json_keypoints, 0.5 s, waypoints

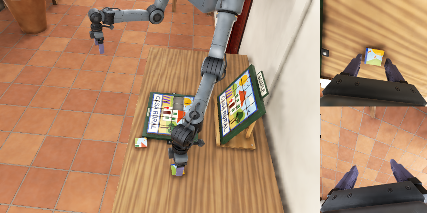R 540 -293 942, 0 0 -100, 0 100 0, 94. L 455 634 879, 0 0 -100, 32 95 0, 67. Base. Camera 817 1173 1873, -31 -64 -71, -91 41 3
{"right": {"points": [539.6, -292.6, 1062.0, 539.6, -349.7, 942.0, 539.6, -235.7, 942.0]}, "left": {"points": [455.4, 634.6, 998.8, 469.4, 675.7, 878.8, 441.6, 593.3, 878.8]}, "base": [0.0, 0.0, 0.000]}

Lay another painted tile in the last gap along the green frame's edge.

{"right": {"points": [539.5, -292.6, 1062.0, 539.5, -349.6, 942.0, 539.5, -235.6, 942.0]}, "left": {"points": [455.3, 634.5, 979.0, 468.6, 675.9, 859.0, 442.2, 593.0, 859.0]}, "base": [0.1, -0.2, 0.000]}
